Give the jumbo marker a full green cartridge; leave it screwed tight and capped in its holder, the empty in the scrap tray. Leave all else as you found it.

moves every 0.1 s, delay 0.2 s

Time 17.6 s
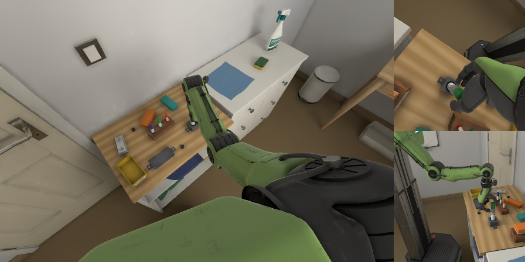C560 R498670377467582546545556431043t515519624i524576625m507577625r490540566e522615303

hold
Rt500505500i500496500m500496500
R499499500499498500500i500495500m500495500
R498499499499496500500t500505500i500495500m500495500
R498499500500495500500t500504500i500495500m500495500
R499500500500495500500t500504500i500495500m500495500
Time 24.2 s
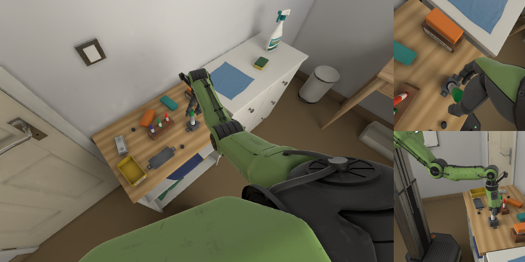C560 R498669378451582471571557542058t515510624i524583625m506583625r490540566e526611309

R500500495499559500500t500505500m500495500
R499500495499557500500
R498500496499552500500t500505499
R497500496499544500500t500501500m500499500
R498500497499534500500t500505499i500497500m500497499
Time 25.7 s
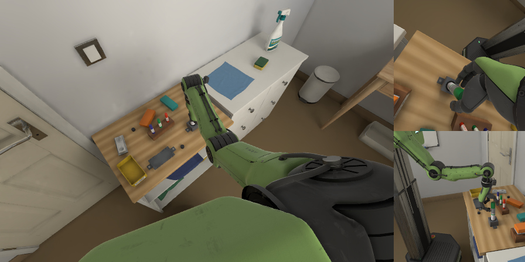C560 R497669377466583545546556431038t515520624i524574625m506573625r490540566e522614303

R500500501500495500500t500503500i500496500m500495500
R500499502500494500500t500499500i500496500m499500500
R500499502501489500500i500496500m500500499
R501500503501481500500t500501500i499500500m500498499
R502500503501472500500t500507499i499497499m500495499r500500499
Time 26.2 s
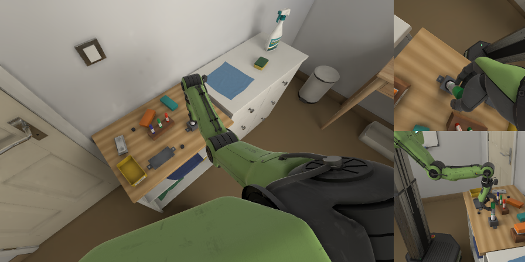C560 R496669377461583541554556438034t515521624i524570625m506571625r490540566e522614304

R502500504501464500500r500500497
R502500505501456500500t500507499m500495499
R502500506502449500500t500508499i500496500m501494499r500500497
R500501505502446500500t500509498i500496499m501493498r500500497
R498501504502446500500t500509498i499496499
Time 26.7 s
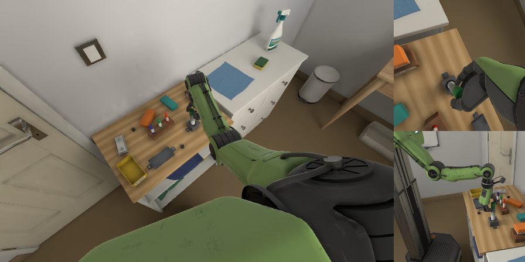C560 R497669378443582507581557488031t516523624i524569625m506570625r490540563e525613306

R496501503501445500500t499510498i499495499m500492498r500500497
R495500502501445500500t499510498i499495499m500491498r500501497
R494500501501445500500t499510498m500491497
R493500500500445500500i499494499r500501498
R492500499500445500500t498509498r500501498
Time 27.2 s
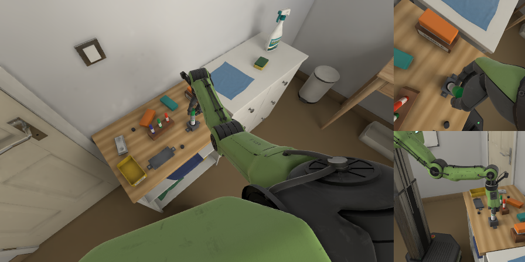C560 R498669378464583457554556563028t516526623i524568625m506570626r490541558e525608311

R492501499500445500500t499509498i499493498m500492497
R493501498500446499500m500492498r500501499
R493501497499447499500r500501499
R495501495499452499500
R496501495499458499500
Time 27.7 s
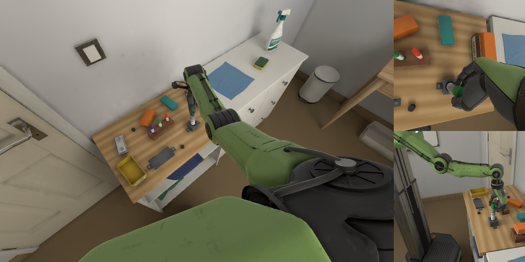C560 R497669378516583447478555580025t516527623i524568625m506568625r490543556e520601317

R498501495499467499500
R498500495498476499500
R499499496498485499500
R500498496499491499500
R501497497499495500500
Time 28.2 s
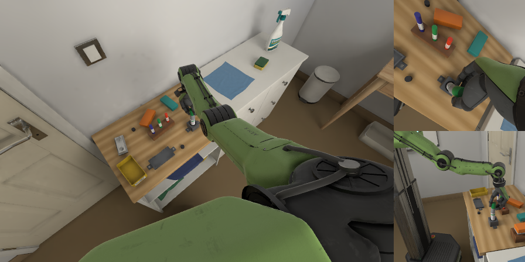C560 R497669378543583463440556557025t515528623i524568625m506568625r490543555e518599317

R501496497499496499500m500491497
hold
hold
Ri499494499
Rm500492497
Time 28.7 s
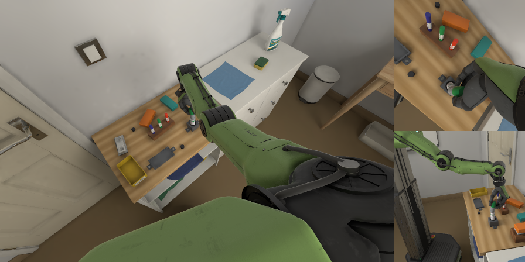C560 R497668378545583466436556553023t515529623i523566624m506567625r490543555e517600317

R502500498500501500500
R502500498503505501500
R503499498506509503500
R503498498509512504500
R503498498510512505500
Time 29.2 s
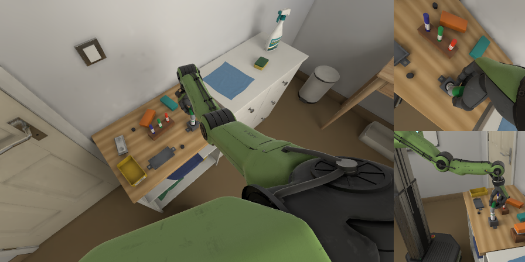C560 R497667377541585467439552559022t515529623i523566625m506566625r490543555e519604313

R502498498510512506500t501509499i500494499m500493498
R502498499510513506500
R501498499510512507500
R501497499510511507500t501511497i499493498m500493497
R501490500506507505500
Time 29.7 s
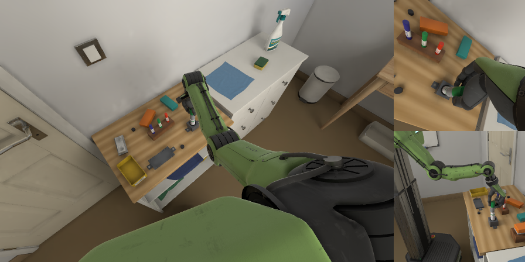C560 R497667377525594477450533580020t515529624i524564625m506564625r490543555e524616302

R503485500503505502500
R511485502501507500500
R522492503500511500500
R532507505500514499500
R536523504500515499500
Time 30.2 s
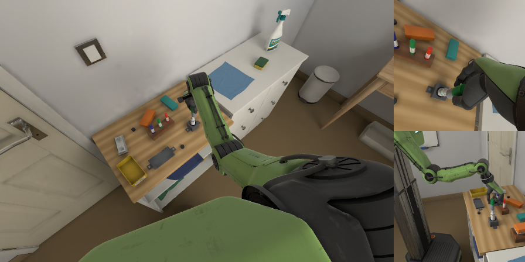C560 R502661378518596480462526589018t515530623i524564625m506563624r490543555e528619299

R531536503500512499500
R523541503500509500500
R514538502500506500500
R507531501500503500500t502511498m499493498
R503524500500502501500
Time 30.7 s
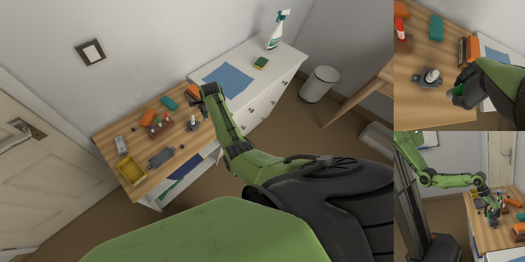C560 R515678379515596476481526594018t515530623i524564625m506563624r490543555e535620298

R502519500
R501511500t501512497i499493499m500493498
hold
hold
hold
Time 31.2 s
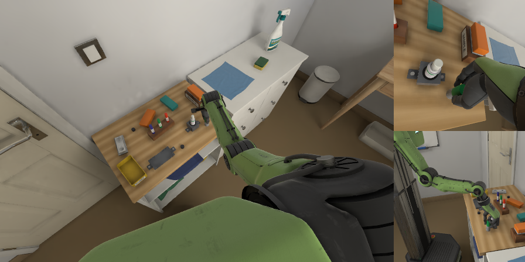C560 R516687379514596476482526595018t516530624i524563625m506562625r490543555e535619299

R500502498502502501500
R501504498504504503500
R502505498505504503500
R502504498504504503500
R502504498503503502500
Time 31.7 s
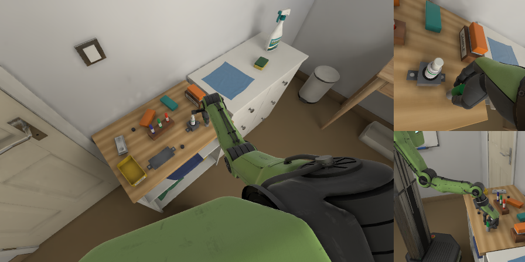C560 R516688379510598480485521597018t516530624i524563626m506562625r490543555e537621296

R501503499503503502500t501509497i499495498m500495497
R501503499503502502500t500503499i500498499m500498499
R501503499502502501500t500499500i500501500m500501500
R501502499501501501500t500498500i500502500m500502500
Rt500497500i500504500m500504500
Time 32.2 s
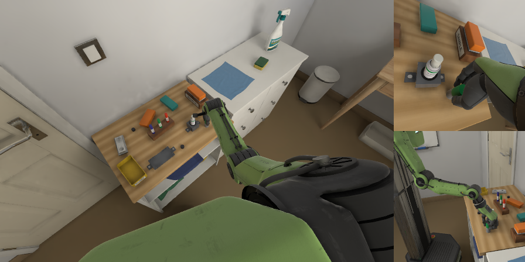C560 R517690378505599485489516598020t515529624i524564625m506563625r490543555e538623293

R500500500t500496500i500504500m500505500
Rt500491500i500510500m500511500r500498505
Rr500499505
Rr500499505
Rr500499506
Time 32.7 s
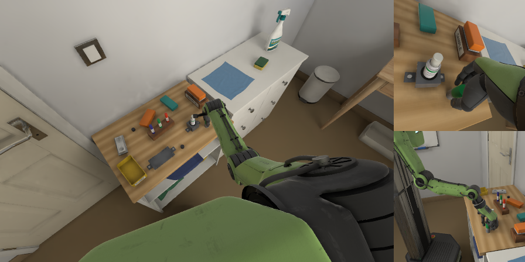C560 R517690378505599485490515598038t515520624i524574625m506573625r490541559e538623293

R499496500
R499489500r500499504
R497481499
R494472499500500501500
R486466499502502504500
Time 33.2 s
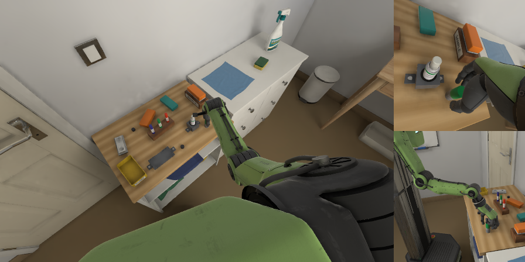C560 R516686378505599485490515598042t515518624i524575625m506575625r490540566e539623292

R476465498504504508500
R470470497506505511500t500505500i499495500m500496500
R468479497507506512500
R472489497506506512500i500495500m500496500
R479495498505505510500t500503500i500496500m500496500
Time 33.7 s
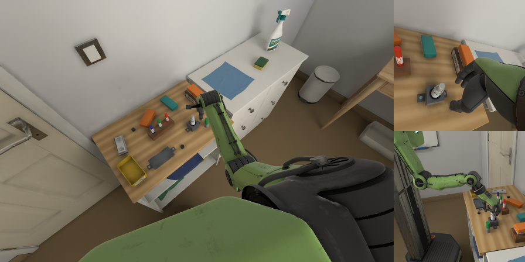C560 R504670378490599494495506600036t515522624i524572625m506572625r490540566e535625287

R488498499504504507500t499500500i500499500m501500500
R495500499t500505499i500498499m500498499r500500499
Rt499500500i500499500m501500500r500500501
Rt500505500i500497500m500497500r500500499
R499500500t501509498i499495499m500495499r500500497
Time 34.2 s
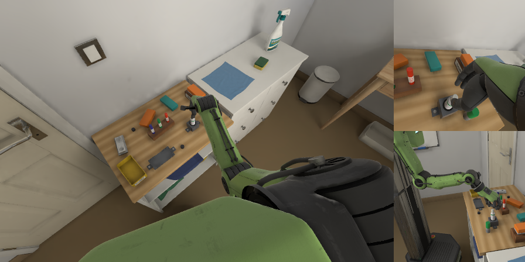C560 R497668377479598500501500600028t515526624i524568625m506569624r490540565e533627284

Rt500501500i500499500m499500500r500501500
R500501500t500497501i500502501m500501501r500500501
R501504499502500501500m500501501r500500502
R501508498503500501500t500498501
R501512497503500501500
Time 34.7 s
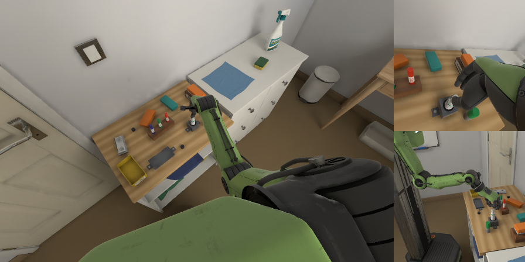C560 R497669377479598501501499600026t515527624i523567626m506568625r490540565e534627283

R501512498t500505500i500494500m500496500
R501509499501500500500t500506500m500495500
R500505500t500506499i500493499
R500504500t500505500i500493500m500495500
R500503500t500504500i500494500m500495500
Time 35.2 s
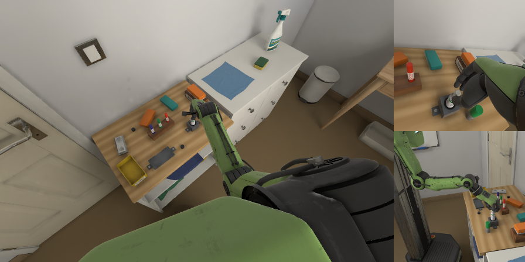C560 R498674377478597504500496600016t515531624i523562626m506563625r490540566e534628281

Rt500504500i500495500m500495500
R500501500t500498500i500495500m500495500
Ri500499499m500498500
Rt500506498i499497498m500499499
Rt501513496i499497498m500499498r500500498
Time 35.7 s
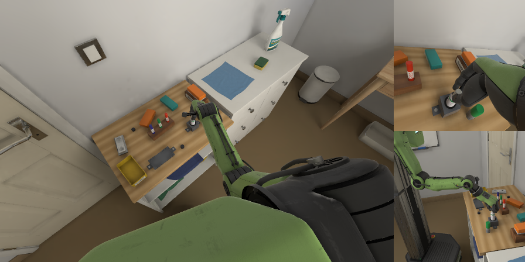C560 R498675377478597504500496600010t515531625i524555626m506557626r490540566e534628281

Rt501516495i499495498m500497498r500500497
R500499500t501513496m500496498
R500493500i499494498m500495498r500500497
R500487500t501511497r500500497
R500482499
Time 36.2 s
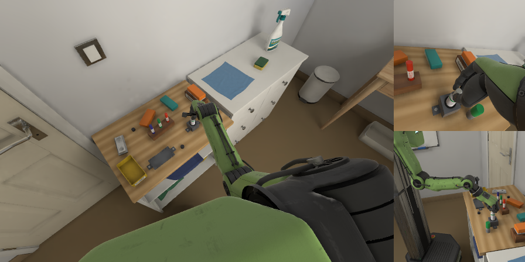C560 R498674377478597504500496600007t515535624i524556625m507558625r490540563e535628281

R500478499r500500497
R500474499t501508498i499496499m499496499
R500470499500501500500r500501497
R500467499
R499466499m500496498
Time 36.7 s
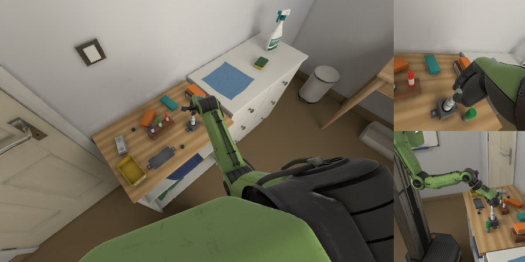C560 R498662376478597504501496600007t515535624i524556626m506558625r490541558e535628281

R499472499r500501499
R499480500
R499490500
hold
R500500500
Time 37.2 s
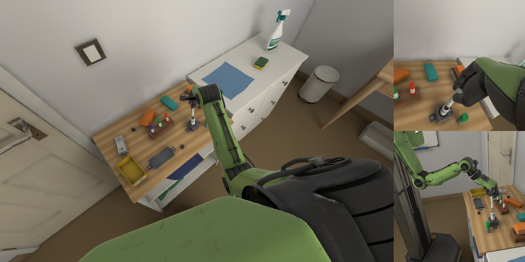C560 R498649376478597504501496600007t515535624i524556626m506558625r490542556e534627284

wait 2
B500500506
B500500517
B500500530
R498500500 B500500541
B500500552
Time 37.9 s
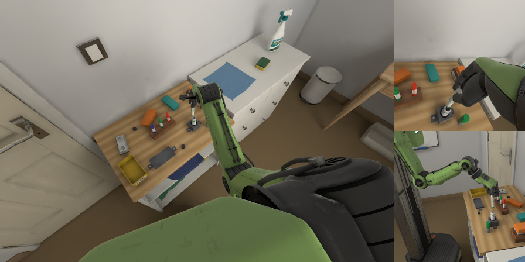C560 R498649376478597504501496600007t515535624i524556626m506558625r490542556e533627284

B500500561
R499500500500500500500 B500500568
B500500573
Rt502508498i499495498r500501500 B500500577
B500500579
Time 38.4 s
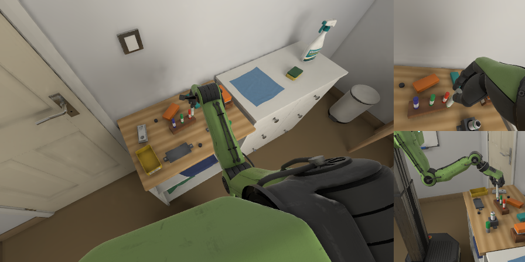C560 R497649376478597504501496600007t515535624i524556626m506558625r490542556e532627285

B500500579
B500500577
B500500574
B500500568
B500500560
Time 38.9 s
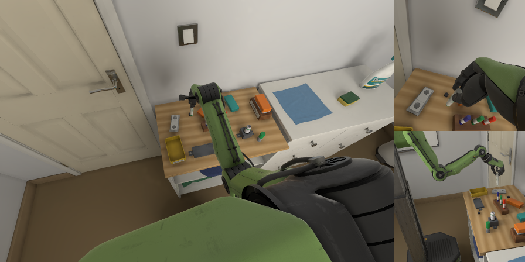C560 R497649376478597504501496600007t515535624i524555625m506558625r490543556e532627285

Rt502509497 B500500550
Rm500496498 B500500539
Rt502510497i498495498 B500500529
R501500499r500500499 B500500517
R502500499i498494498
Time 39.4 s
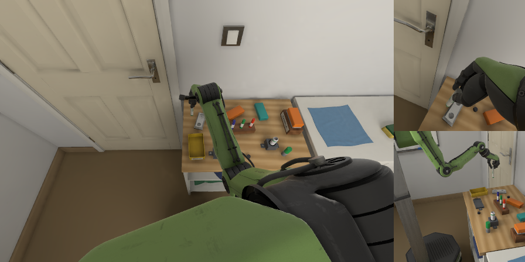C560 R498649376478597504501496600007t516535624i524555625m506558625r490543556e533627284

hold
R500499500m500495498
Rt501510497
Rt501511497
hold
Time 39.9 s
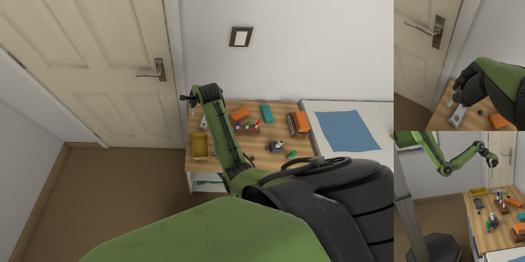C560 R498649376478597504501496600007t516535624i524556625m506558625r490543555e534627284

hold
hold
B500500509
B500500525
R499500500 B500500542
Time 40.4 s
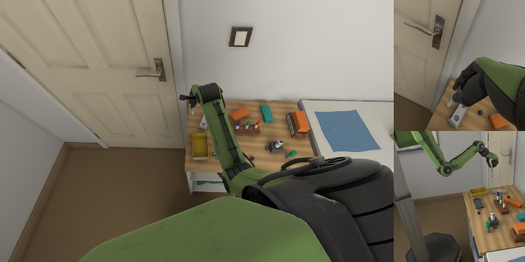C560 R498649376478597504501496600007t516535624i524556625m507558625r490543555e534627284

R498500500 B500500548
B500500541
B500500523
hold
R503500500
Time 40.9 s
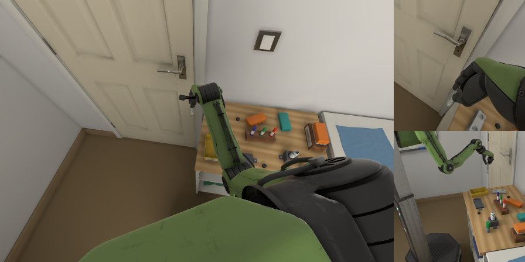C560 R498649376478597504501496600007t516535624i524556625m507558625r490543555e535627284

hold
hold
hold
hold
hold
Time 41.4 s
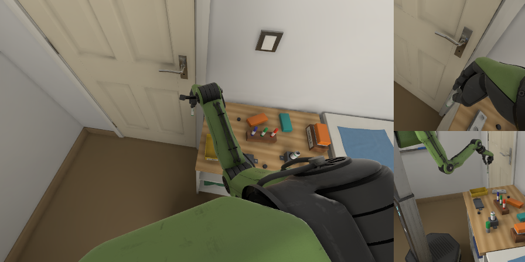C560 R498649376478597504501496600007t516535624i524556625m507558625r490543555e534627284

R501500497503495497500
R502500494506490493500
R505500488509486490500
R508501483511483487500
R511502478512482485500
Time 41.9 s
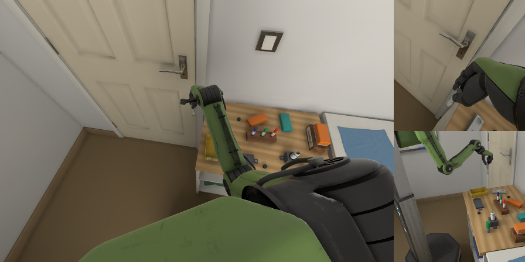C560 R499649374486598510488488599007t516535624i524556625m507558625r490543555e535628280

R512504476513482485500
R512505475513483485500
R513506475513483484500
R514508474513484483500
R514510473513484483500
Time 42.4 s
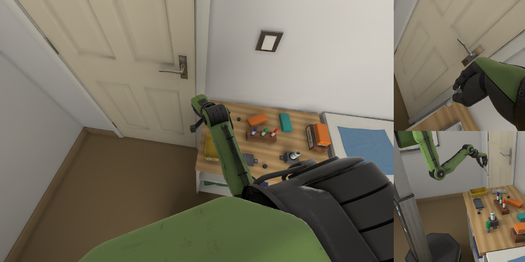C560 R506651362507595531453475585007t516535624i524556625m507558625r490543555e542632262

R514512472514485483500
R514514472514485483500
R515517472514486482500
R516521472514486482500
R516528473514487482500
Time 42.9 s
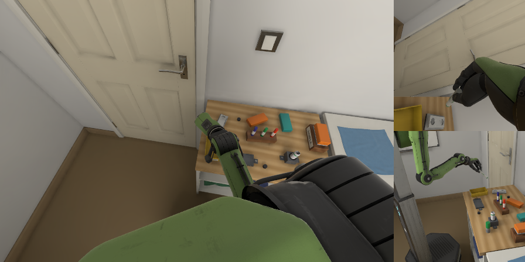C560 R515657349523578558424477561007t516535624i524556625m507558625r490543555e550630240

R515534474514488483500
R512536480511492487500
R508535486506495492500
R504529493
R502522497
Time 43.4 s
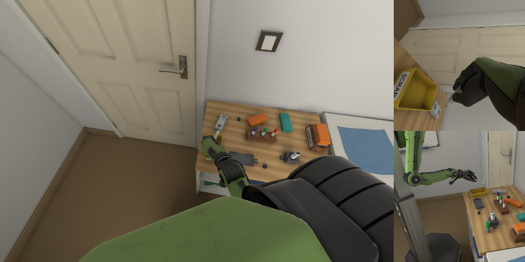C560 R522673338529557577410488543007t516535624i524556625m507558625r490543555e555626226

R500512500500500500500
hold
hold
hold
hold
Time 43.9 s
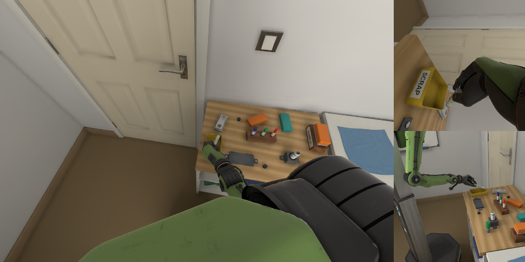C560 R522679337530557577410489543007t516535624i524556625m507558625r490543555e555626227

R500505500
R500511500
R500515500500500499500
R500516499
R500514499
R500512499t501508497i499496498m499496498
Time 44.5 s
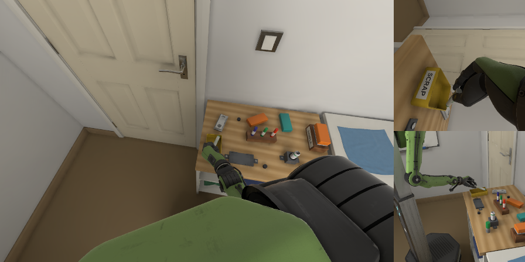C560 R522684337530556577410490543007t516535624i524556625m507558625r490543555e553627229

R500509500t500503499i500499499m500499499
R499506500t500499500i500501500m500501500
R499503500t500498500i500502500m501502500
R500501500t500497500i500503500m500503500
Rt500496500i500504500m500504500
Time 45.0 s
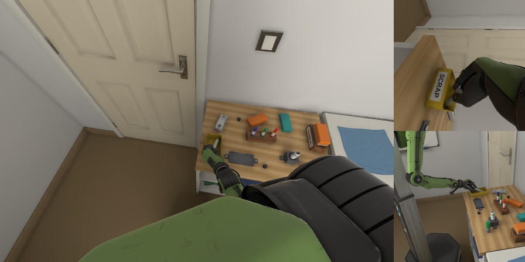C560 R522689336530556577410490543009t515534624i524557625m506559625r490543555e552628230

Rt500493500i500510500m500508500r500498505
Rt500495500i500508500m500506500r500499505
Rr500499505
Rr500499506
hold
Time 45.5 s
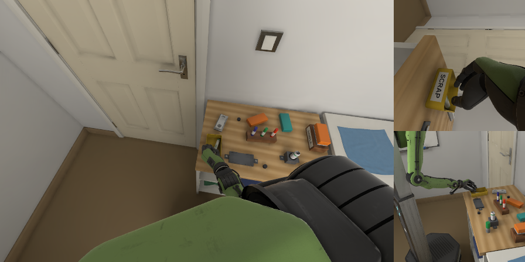C560 R522689336530557577410490543025t515527624i524567625m507567625r490542560e552628230

Rr500499504
hold
hold
R501492501
R504482502500499499500
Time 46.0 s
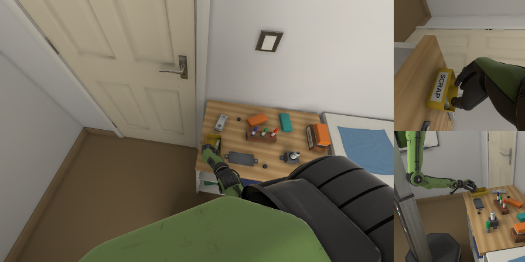C560 R522689336530557577410490543026t515526624i524567625m507567625r490540566e552628230

R511472504499499498500
R520467507496499498500
R532467513491502499500
R541469519487507500500
R547475523484512501500
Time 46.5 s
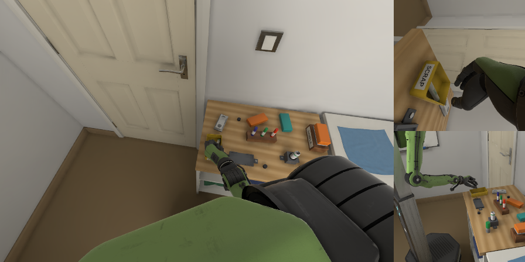C560 R529677338531559575410494543026t515526624i524567625m507567625r490540566e565625231

R548480524485518502500
R547485524487522503500
R544489522490524504500
R540493520492526505500
R537495519494526506500
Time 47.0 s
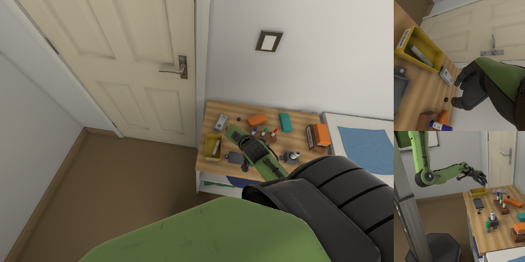C560 R553667348545576546425504567026t515526624i524567625m507567625r490540566e587617249

R535496518496526506500
R533497516498526506500
R531499515499526507500
R529500514500526507500
R527501512500526507500
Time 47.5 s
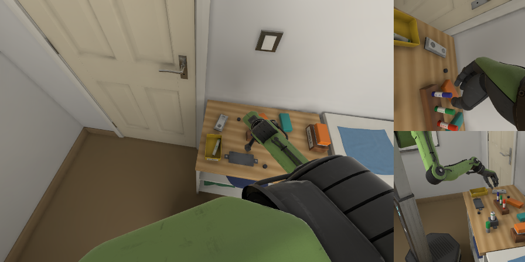C560 R572665355550585516464504593026t515526624i524567625m507567625r490540566e592614262

R526502511501526507500
R523503510502526508500
R520504508502525508500
R514505505502521507500
R508505503502516505500
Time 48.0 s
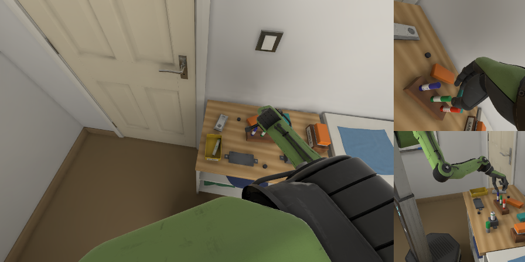C560 R585667360540592495511500599026t515526624i524567625m507567625r490540566e591613270

R504503501501509503500
hold
hold
hold
hold
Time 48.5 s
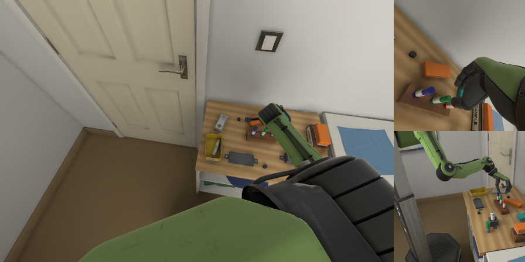C560 R588669361532594490530500595026t515526624i524567625m507567625r490540566e589614273

R498500498500496499500
R497502495500492498500
R497507493500490498500
R497512492500490499500
R497513494500493500500
R499512497500497501500t500504500i500496500m500497500
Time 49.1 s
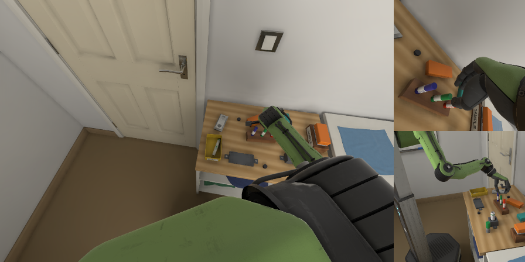C560 R587671359535593493520500598026t515526624i524567625m507567625r490540566e591613269

R499508500t500505500i500495500m500496500
R499505500500500501500i500495500m500496500
R500503500t500504500i500495500m500496500
R500503500t500504500i500495500m500496500
R500502500t500504500i500495500m500496500
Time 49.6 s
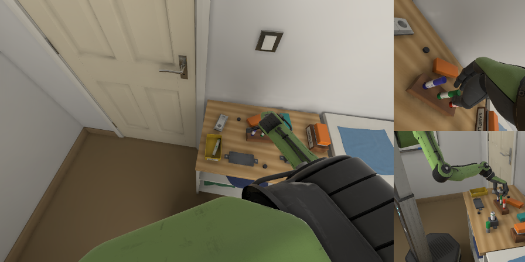C560 R587676358534594495515500599017t515531624i524562625m507563625r490540566e590614267

R500501500t500504500i500495500m500496500
R500501500t500499500i500495500m500495500
Rt500502500i499499500m500499500
Rt501507498i499498499m500499499r500500499
Rt501513496i499498498m499498498r500500497
